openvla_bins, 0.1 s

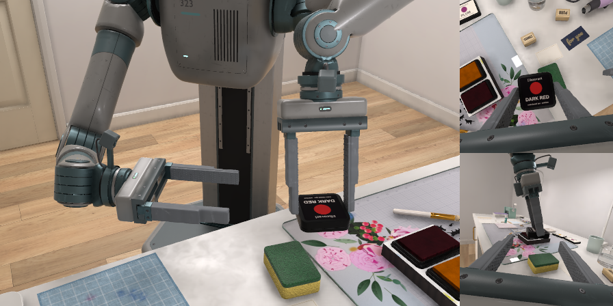R -5 69 782, 99 7 -14, -15 49 -86, 100. L 144 80 759, 3 99 16, -100 4 -6, 76. Camera 565, 0 -87 -49

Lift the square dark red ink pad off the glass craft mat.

128 128 128 128 128 128 200 116 123 128 128 136 132 132
